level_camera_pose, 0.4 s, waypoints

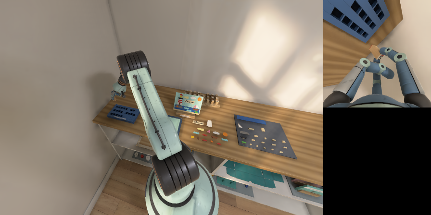R -359 597 693, -56 83 -1, -83 -56 -1, 26, tips 0 28 102, 16 7 150, -16 8 150. Base. Head -73 46. Camera 728, 0 72 70, 100 0 0
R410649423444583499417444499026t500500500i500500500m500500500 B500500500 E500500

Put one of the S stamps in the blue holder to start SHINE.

R410659422444583504418444512011t500500499i496500499m504499499
